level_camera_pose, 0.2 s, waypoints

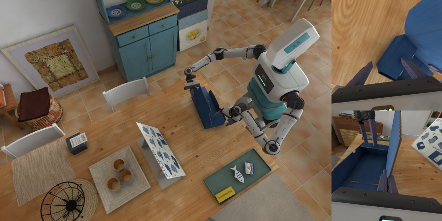R 230 1364 878, 24 45 -86, -96 0 -27, 3. L 407 1353 696, -27 95 14, -84 -30 45, 107. Base. Camera 1429, -1 86 50, 100 1 0
R558841470524545414404500473003 L602838424473595514416470545107 B500500500

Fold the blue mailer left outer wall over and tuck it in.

R558843470523547415404500474000 L598840426468594516425465556071
